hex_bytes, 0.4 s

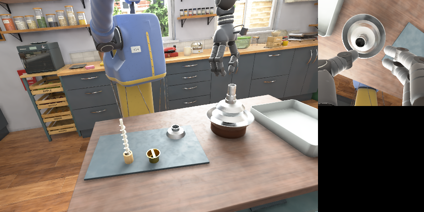R 271 185 719, 5 99 -10, -83 -2 -56, 52, tips 0 -38 177, 15 36 178, -15 37 178. Base. Camera 1275, -3 42 91, 100 8 0

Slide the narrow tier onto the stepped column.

600AE9ACA84897E80DA8E800800800800800800800800800800801803
